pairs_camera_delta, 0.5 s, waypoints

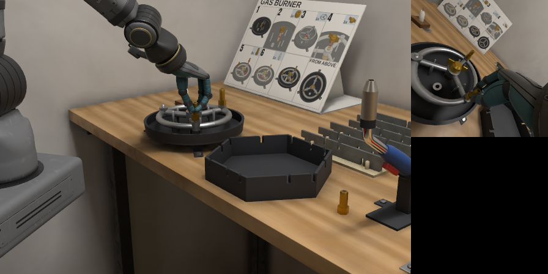R -23 -62 1128, 5 92 39, 86 -24 46, 1, tips 14 33 104, 19 52 106, 4 42 103. Base. Camera 1255, -2 -94 -33

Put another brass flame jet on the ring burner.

position x=-1 y=-1 z=+1 rotation rx=+0.9 ry=+20.7 rz=+7.0 grip=-1 thumb thumb_x=+5 thumb_y=+14 thumb_z=-5 index index_x=-2 index_y=-17 index_z=-6 middle middle_x=+0 middle_y=-1 middle_z=+0 | base forward=+0 left=+0 turn_left=+0.0
